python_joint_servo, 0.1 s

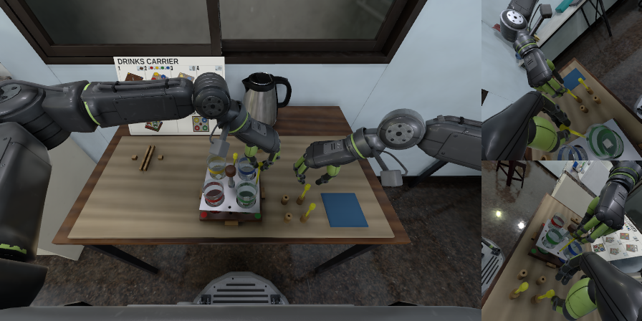R joints 98 70 -107 122 107 -47 -32, 376 -190 153, 0 1 -100, 26 97 1, 26, tips 15 26 124, 24 67 125, 6 67 125, -10 40 66, -21 39 59. L joints 92 26 -91 106 96 -53 -12, 397 -52 193, 4 1 -100, 0 100 1, 5, tips 14 -37 124, 23 -53 126, 6 -59 126, -10 -43 56, -22 -42 51. Torso joints 386. Base. Head 0 52. Camera 98 -1 588, 62 0 -78, 0 -100 0
right.servo_j([1.719, 1.217, -1.872, 2.126, 1.859, -0.821, -0.556])
right.gripper.move(0.026)
right.move_thumb(0.015, 0.026, 0.124)
right.move_index(0.024, 0.067, 0.125)
right.move_middle(0.006, 0.067, 0.125)
right.move_ring(-0.010, 0.040, 0.066)
right.move_little(-0.021, 0.039, 0.059)
left.servo_j([1.608, 0.447, -1.594, 1.854, 1.683, -0.917, -0.213])
left.gripper.move(0.005)
left.move_thumb(0.014, -0.037, 0.124)
left.move_index(0.023, -0.053, 0.126)
left.move_middle(0.006, -0.059, 0.126)
left.move_ring(-0.010, -0.043, 0.056)
left.move_little(-0.022, -0.042, 0.051)
torso.move(0.386)
base.move(0.000, 0.000, 0.000)
head.move(-0.001, 0.900)

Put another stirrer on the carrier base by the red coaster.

right.servo_j([1.718, 1.217, -1.871, 2.126, 1.858, -0.819, -0.555])
left.servo_j([1.599, 0.447, -1.593, 1.843, 1.693, -0.924, -0.242])
left.gripper.move(0.000)
left.move_thumb(0.014, -0.045, 0.122)
left.move_index(0.023, -0.051, 0.125)
left.move_middle(0.006, -0.053, 0.123)
left.move_ring(-0.010, -0.043, 0.057)
